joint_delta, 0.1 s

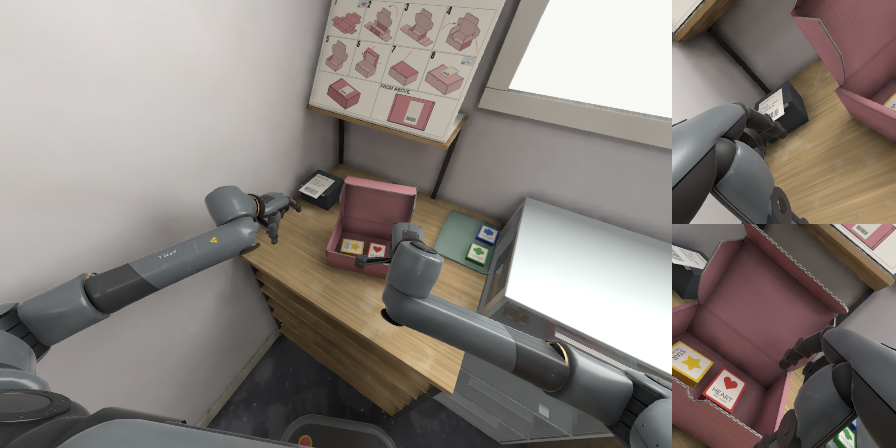R joints 27 44 -59 126 -6 -87 80, 519 -86 877, 26 -3 -96, 96 -12 26, 54, tips 17 -2 124, 28 94 125, 6 43 75, -13 41 66. L joints 19 63 -37 118 30 -49 43, 588 219 862, 17 -5 -98, -95 27 -18, 71, tips 17 13 122, 29 -105 124, 6 -44 74, -13 -40 67. Torso joints 620. Base. Camera 129 12 1375, 68 9 -73, 13 -99 0

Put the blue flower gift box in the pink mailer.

R439607546557526571488501t500500500i500500500m500500500r500500500 L499500500499499501500499t500500500i499500500m500500500r500500500 T501 B500500500
